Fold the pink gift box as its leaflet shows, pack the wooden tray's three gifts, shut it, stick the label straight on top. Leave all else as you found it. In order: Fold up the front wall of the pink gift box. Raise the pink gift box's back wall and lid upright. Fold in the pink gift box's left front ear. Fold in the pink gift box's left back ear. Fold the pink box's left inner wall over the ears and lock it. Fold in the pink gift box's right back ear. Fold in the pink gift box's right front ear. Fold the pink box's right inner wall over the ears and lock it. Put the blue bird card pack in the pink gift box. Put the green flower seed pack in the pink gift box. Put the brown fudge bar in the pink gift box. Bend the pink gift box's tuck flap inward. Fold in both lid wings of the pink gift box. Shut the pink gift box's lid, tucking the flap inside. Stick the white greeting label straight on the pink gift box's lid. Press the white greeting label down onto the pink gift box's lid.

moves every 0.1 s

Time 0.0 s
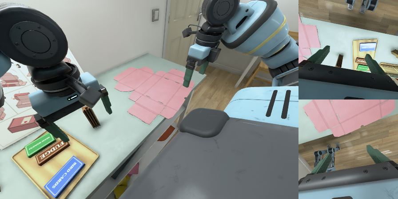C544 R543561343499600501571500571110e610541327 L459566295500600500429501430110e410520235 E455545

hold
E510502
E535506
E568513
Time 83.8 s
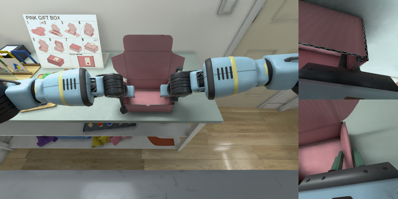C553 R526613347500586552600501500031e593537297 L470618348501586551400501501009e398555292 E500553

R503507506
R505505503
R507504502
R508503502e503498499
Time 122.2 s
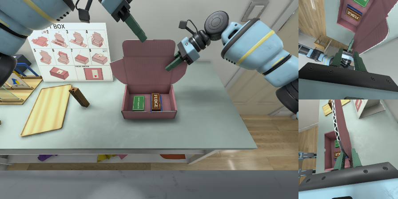C553 R520577355429571494501509600021e598550294 L496542348563577498487513598034e412533299 E500553

L501507542516508492500
L500506531512506494497e509504503
L500503517507503497500
L500501506503501499497
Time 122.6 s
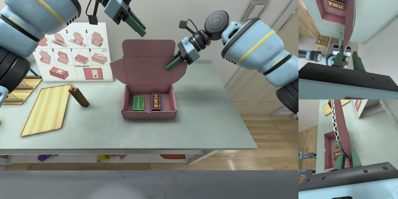C553 R519577355429571494501509600021e598550294 L495544361570571504497497600028e417535300 E500553

hold
L500501500500499500497
L500500500
hold
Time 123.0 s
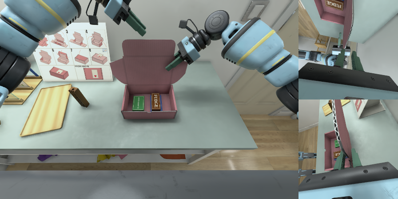C553 R520576355429571494501509600021e598550294 L496544362570571505496496600022e416535300 E500553

hold
hold
hold
R501500500 L501499500
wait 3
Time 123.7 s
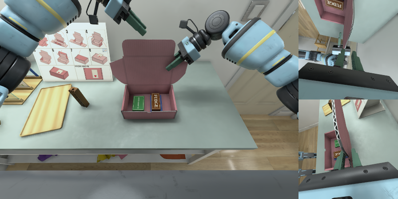C553 R520576355429571494501509600021e598550294 L496543362570571505496496600022e416535300 E500553

R500500500500500500480 L501509503500501500478
L501518506
L501523504
L500521499
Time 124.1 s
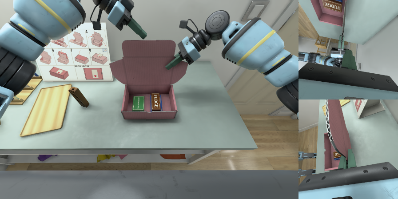C553 R520576355429571494501509600003e598550294 L496550363570571504497496600000e417538300 E500553

L500514493500499500500
L500506487
L500502485501499500500
L499503484502498500500
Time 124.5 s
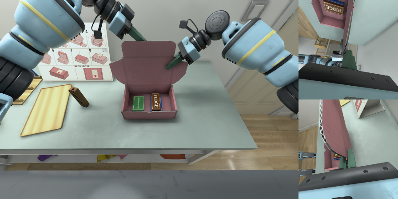C553 R520576355429571494500508600002e598550294 L496553359570571506496496600000e412542299 E500553

R500500500 L499506484502498500500e481505493
L500509484502498500500
L500513485502498500500
L500518488502498500500
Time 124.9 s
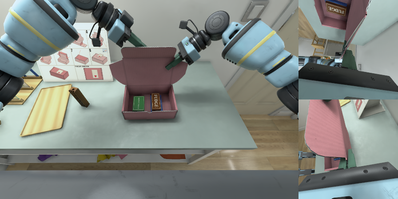C553 R520577355429571495500507600002e599550294 L496555353571570512492491599000e405545297 E500553

L500523492502497501500
L500524496502497501500
L500523502503496501500
L500519506504496501500
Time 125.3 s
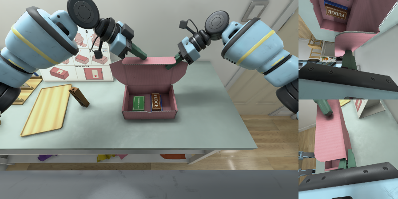C553 R520577356429571494500509600002e598550294 L496562350571569518487487598000e401550294 E500553

L500513505
L499508502
L499500499498501502500
R500500500499500500528 L498492495496503502500
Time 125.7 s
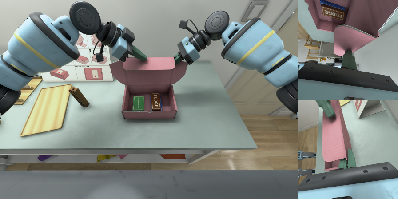C553 R520577355429571494500508600002e598550294 L496563351570569520487485598000e400550294 E500553

L496484494496503501500
R501499500 L494481496497502501500
R508492500 L489482499497502502500
R517484502e508489497 L482486501497502503530e496486499
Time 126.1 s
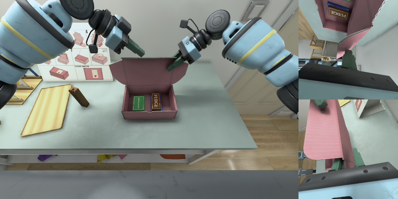C553 R521575355429571494500509600030e599550294 L493556349569571514490490599000e401546294 E500553

R525475503 L468494505496503508500e494484498
R529473503500500498500 L454502508494503513500e494483498
R528481501501500492500 L447506509493503516500
R524491500501499486500 L445507510493504516500
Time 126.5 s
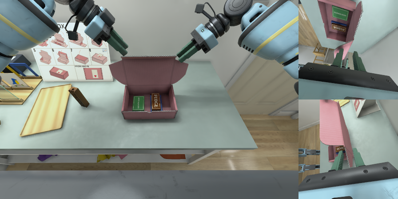C553 R533565356433574494501509600030e603542293 L475556351557582505496497600030e398539293 E500553

R518499499501498483500 L449508509494504515500
R516502499502498482500 L455509508494503514500
R516502499502498482500 L470511505496502511500
R515501499501499483500 L486513503498501507500
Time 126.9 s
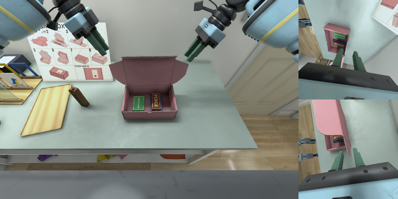C553 R540565356454589494500506600030e601536293 L457560355540591495500505600030e399536294 E500553

R509501499501499490500 L498517501
L505519500e499505500
R501500500500500499500 L505513500e499502500
Le500501500
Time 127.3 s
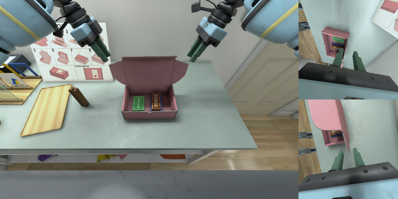C553 R543566355463593495500506600030e600534294 L457566355538592494500506600030e399537294 E500553

hold
hold
hold
hold
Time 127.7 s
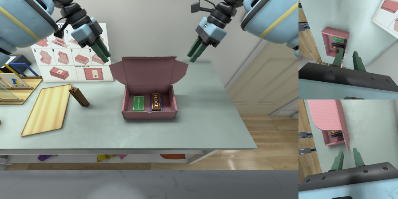C553 R543566355463593495500506600030e600534294 L457567355538592495500506600030e399538294 E500553

R497506498502499501492 L503505496501500501492
R494512497503498501500 L505511493503499501500
R493517497e504506498 L506516493
R492517498501499500500 L507517496
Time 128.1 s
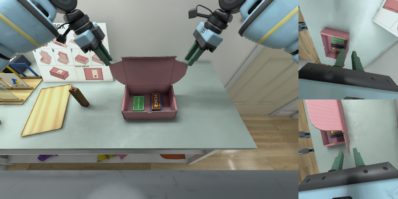C553 R540570355462592496498503600030e601536293 L459571353537593497499503600022e396540293 E500553

R492516499 L507518498501500500500
R494514499 L506515499
R497509499 L503509500
R499503500501500500478 L501503500500500500478
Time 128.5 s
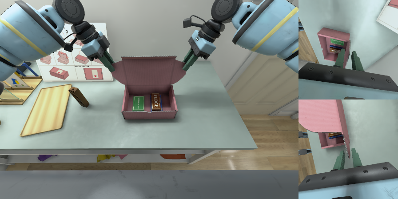C553 R538576354462593497498503600022e601538293 L462577352537593498499502600022e396544292 E500553

hold
hold
hold
R500500499500502500500 L500499499500498500500
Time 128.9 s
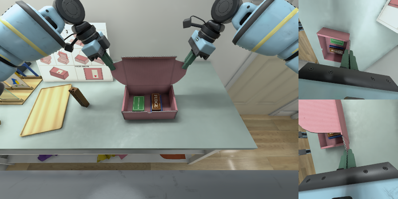C553 R538576354462593497498502600002e601538293 L462577352537593499499502600001e396544292 E500553

R499500495500509500500 L501500495500490500500
R499500491501518500500 L502500491501481500500
R498500488503525500500 L503500488502475500500e481499488
R497501486503529500500 L504501487503472500500e482498488
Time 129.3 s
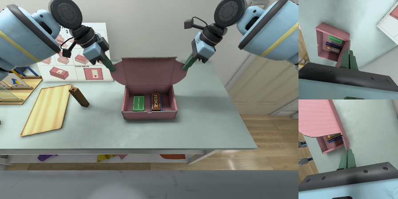C553 R538576351463593508522500598002e608538290 L462577349536593509475500597001e391544289 E500553

R495501486503530501500 L506501487503470499500e487498491
R494501488502530501500 L506501488503470499500
R492501489502531501500 L508502488503469499500
R492502489502531502500e501494499 L509502489502469498500
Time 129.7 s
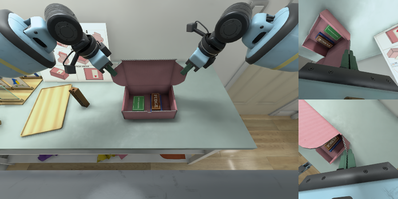C553 R535576346470591528562496578002e613537286 L464577344528592529435496576001e386544286 E500553

R491502489502531502500e497493502 L510502490502470498500
R490502490502531502500e492495506 L510502491503470498500
R490502492502531503500e487496509 L510502492503469497500
R490501493502531503500 L510502493503470497500
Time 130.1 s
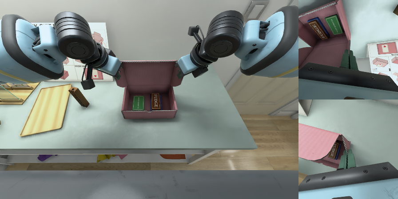C553 R531577341484589543591497542002e610534288 L468577339514589543408496539001e389543288 E500553

R490501495502530503500 L511502495503470497500
R490502496503527503500 L510503497503471496500
R492503498505523504500 L509504499506477496500e519502510
R493505500508519504500 L506506501509483497500e512503506
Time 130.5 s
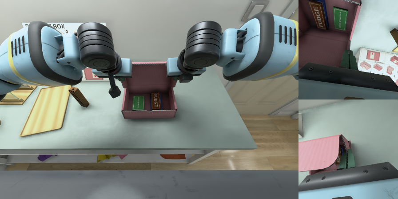C553 R527578339498586551600500503002e602534293 L473578337499586551400500500001e398544293 E500553

R495509502514513503500 L503510503515488497500e506508502
R497513504519508503500 L501515504520492498500
R499517504523505502500 L501519505523495499500
R500520504525503501500e496520502 L500521506525497499500
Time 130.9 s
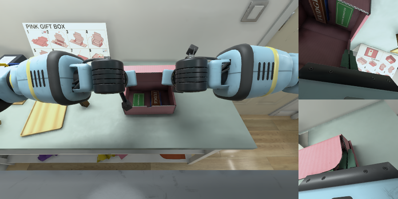C553 R526583341503568573599506491002e600540294 L474583339495568573401504488001e400549294 E500553

R500521505525501501500e495522501 L499523506525499500500
R501521505525500500500e494525501 L498523505524500501500
R501520505523499499500 L498522506523502501500
R501517505520498499500 L497519505520502502522
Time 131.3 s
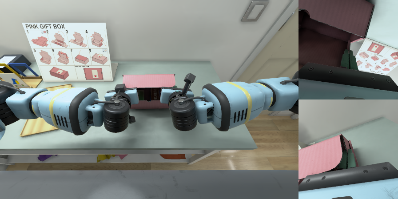C553 R526592342503537593600507494002e598550295 L474592340495537593401507492001e400559292 E500553

R501510503511499500500 L498511504511501501500
L500505501
R500500500501500500500
L500500498e500497501
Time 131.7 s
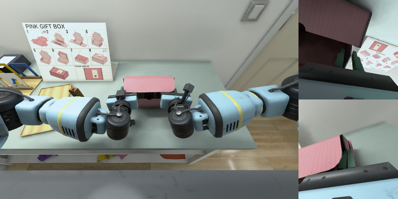C553 R526594343502528596600507495002e597554294 L474595341496528596400507494023e400562291 E500553

L500497490e500497501
L500495482e500499500
L498495481
L494495484
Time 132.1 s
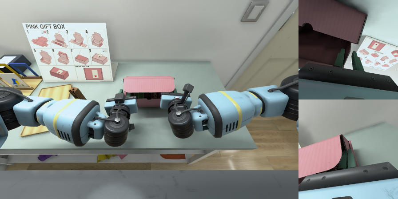C553 R526595343502528596600507495002e597554294 L473594335496528596400507494023e400562291 E500553

L484497490
L474499495e474493488
L464499499500501501500e464488481
L461497500499503501540e458483474
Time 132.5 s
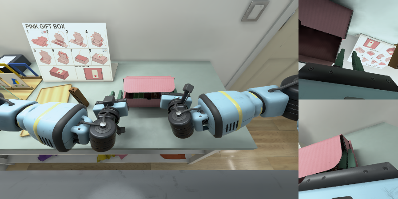C553 R526594343502528596600507496002e597554294 L463593332496528596400506494023e390559286 E500553

L471492501495508504540
L486485503491514508534
L497479504487522512500
L503475505485527514500e473453473
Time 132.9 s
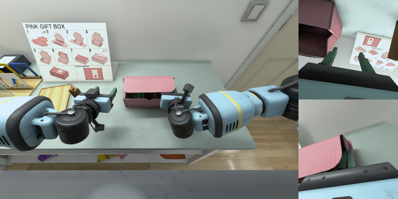C553 R526594343502528596600507496002e597554294 L455587333511540591401495514066e374546274 E500553

L506475504485526513500e482452479
L507479503486523511500
L508482501486522511500
L510483501486522511500
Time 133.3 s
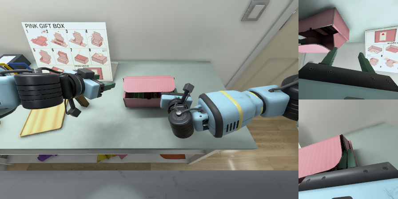C553 R526594343502528596600507496002e597554294 L457577335532561572415485550066e369528267 E500553

L517487502486523512500
L522489502486523512500
L529492502486524512500e528482526
L540497502485525513500
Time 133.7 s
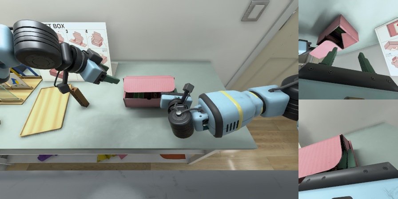C553 R526594343502528596600507496002e597554294 L466571336540579546439485578066e377516274 E500553

L548503502485525513500
L552503502485525513500
L550502502485525513500
L549501502486525512500
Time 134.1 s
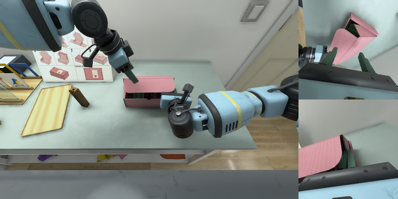C553 R526595343502528596600507496002e597554294 L487573338533593512474496597066e402515292 E500553

L544501502487522511500e571503525
L535501502490518509500
L523500502494511506500
L510500501497505502500
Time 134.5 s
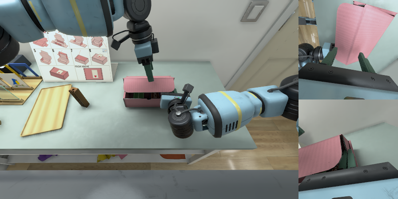C553 R526595343502528596600507496002e597554294 L503573338521597490500510599066e427517299 E500553

hold
hold
hold
L499510503499499500500
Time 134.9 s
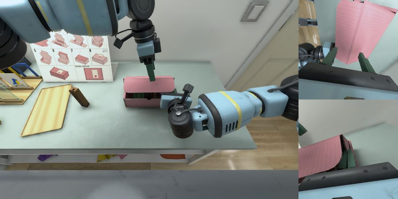C553 R526595343502528596600507496002e597554294 L503573338521597489502511599066e429518300 E500553

L499519506497499500500
L499523505497500500500
R500500500500500501523 L500520503
L500513500
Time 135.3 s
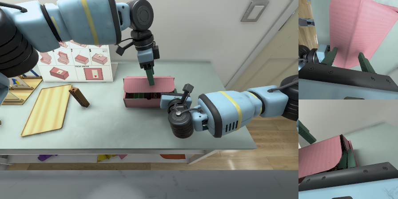C553 R526595343502528596600507495006e597554294 L503582340521597486501514599066e430523301 E500553

hold
R500500500
R500500499
R500497490
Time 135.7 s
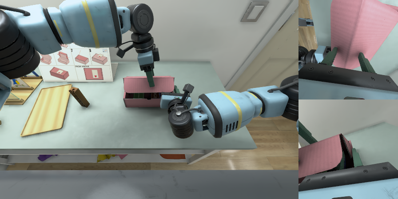C553 R526595343502528596600508496025e597554294 L503583340521597486501514599066e430524301 E500553

R500495481
R502495480e501499500
R506496485
R515497492
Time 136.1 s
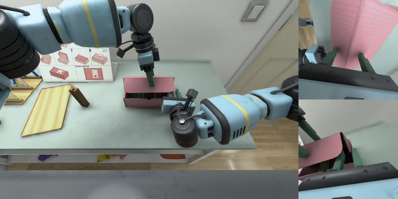C553 R527592335502528596600508496025e598554294 L503582340521597486501514599066e430524301 E500553

R526499497
R536500500499500500500e535489481
R539500502498499500476e540485476
R530499509494496503500e538482474
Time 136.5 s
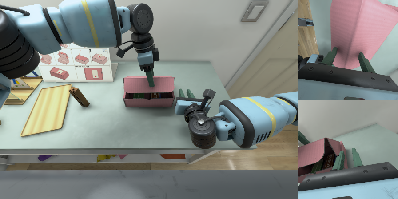C553 R541592335502529596600508496022e612550286 L503583340521597486501514599066e430524301 E500553

R516500516488494506500e531480477
R504500525481491510500e526480478
R497500530476488512500e522482480
R494498529477487513500e512481488
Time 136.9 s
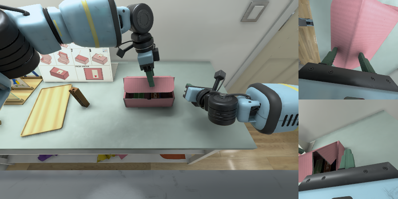C553 R545592344485551585598521505000e623542277 L503583340521597486501514599066e430524301 E500553

R494498523481489511500 Le501497500
R494498518484491509500
R494499516485492508500
R494502516485493508500
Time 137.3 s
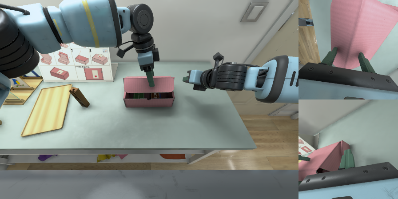C553 R542592353465566566592538511000e623534277 L503583340521597486501514599066e430524301 E500553

R493501516486493508500
R492502516487493508500e487496512
R490503516487493507500e488512513
R488505516486493507500e486523515
